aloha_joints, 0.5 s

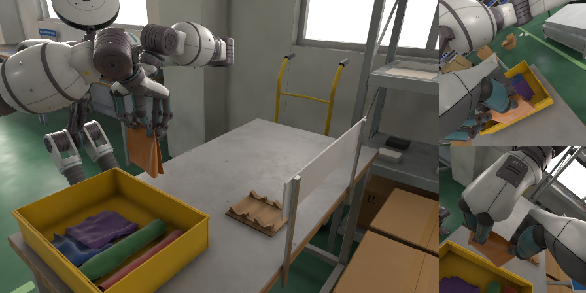R joints 117 50 -69 91 117 -85 -45, 723 -197 1134, -2 0 -100, -1 100 0, 0, tips 20 45 154, 25 66 155, 7 66 154. L joints 126 19 -79 99 103 -65 -10, 625 -196 1134, 2 1 -100, 0 100 1, 0, tips 20 -46 154, 30 -66 155, 5 -64 155. Torso joints 408. Base. Camera 1384 -729 1465, -56 71 -42, 78 62 1
[2.193, 0.339, -1.385, 1.722, 1.801, -1.143, -0.181, 0.00, 0.020, -0.046, 0.154, 0.030, -0.066, 0.155, 0.005, -0.064, 0.155, 2.046, 0.873, -1.198, 1.594, 2.040, -1.486, -0.790, 0.00, 0.020, 0.045, 0.154, 0.025, 0.066, 0.155, 0.007, 0.066, 0.154, 0.408, 0.000, 0.000, 0.000]

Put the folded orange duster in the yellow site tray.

[2.200, 0.200, -1.423, 1.663, 1.721, -1.092, -0.098, 0.00, 0.025, -0.079, 0.140, 0.029, -0.047, 0.146, 0.007, -0.052, 0.149, 2.020, 0.982, -1.194, 1.577, 2.081, -1.532, -0.901, 0.00, 0.025, 0.078, 0.141, 0.029, 0.044, 0.146, 0.007, 0.057, 0.150, 0.404, 0.000, 0.000, 0.000]
